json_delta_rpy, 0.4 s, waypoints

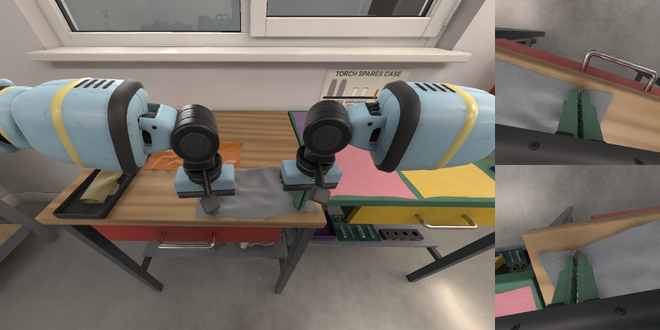R 499 -128 798, 0 1 -100, -6 100 1, 4. L 481 82 797, 0 1 -100, -7 100 1, 3. Base. Head 0 42. Camera 247 0 1148, 74 0 -67, 0 -100 0

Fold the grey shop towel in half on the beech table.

{"right": {"position": {"x": -0.1, "y": -1.6, "z": -0.2}, "grip": 0.06}, "left": {"position": {"x": -0.2, "y": 2.1, "z": -0.1}, "grip": 0.07}}
